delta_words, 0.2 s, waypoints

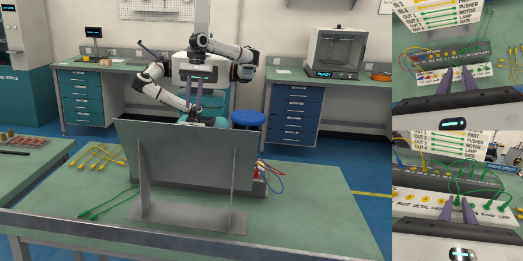R -29 655 1283, -15 45 -88, -99 0 17, 27. L -3 413 1231, -7 95 -31, -98 -1 18, 30. Base. Camera 725, 1 39 92, 100 -3 0

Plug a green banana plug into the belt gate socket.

R right 7 up 18 away 41 tipaway 14 tipright 3 L away 1 tipaway 0 open 1 B500500500
